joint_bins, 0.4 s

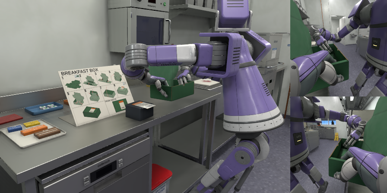R joints 49 41 -30 105 109 -97 -27, 319 -117 1035, -55 16 -82, 7 99 14, 4, tips 14 33 125, 20 52 125, 4 52 125, -12 52 122. L joints 105 51 -109 101 -32 67 123, 322 102 1038, -57 -14 -81, 2 98 -18, 4, tips 16 -34 124, 21 -54 125, 4 -52 125, -13 -50 122. Torso joints 502. Base. Camera -387 1086 1344, 64 -72 -26, -75 -66 1

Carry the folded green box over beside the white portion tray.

128 128 128 129 128 128 128 0 128 128 128 128 128 128 128 128 128 128 128 128 128 128 128 129 128 128 128 0 128 128 128 128 128 128 128 128 128 128 128 128 128 138 185 128
